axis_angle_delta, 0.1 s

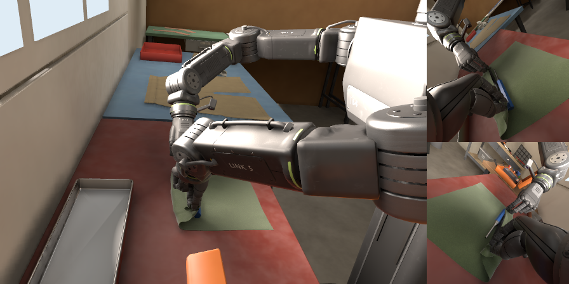R 500 -81 31, 0 0 -100, -4 100 0, 0, tips 13 33 104, 20 42 105, 5 43 105, -8 35 48, -18 35 43. L 493 73 32, 0 0 -100, -4 100 0, 0, tips 12 -33 104, 21 -41 105, 4 -43 106, -9 -36 48, -18 -35 43. Base. Camera 560 612 425, -15 -89 -42, -99 12 10

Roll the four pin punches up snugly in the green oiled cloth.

right position: -0.2 -0.3 0.0; rotation: -0.20 0.97 -0.10 0.1; gripper: 2.6; thumb: 0.0 -1.5 0.0; index: 0.0 1.6 0.1; middle: 0.0 1.7 0.0; ring: 0.0 -0.1 0.5; little: 0.0 -0.1 0.3
left position: -0.2 0.2 0.0; gripper: 2.3; thumb: 0.1 1.5 0.0; index: 0.0 -1.6 0.0; middle: 0.1 -1.5 -0.1; ring: 0.0 0.1 0.6; little: 0.1 0.2 0.5
base: 0.0 0.0 0.0
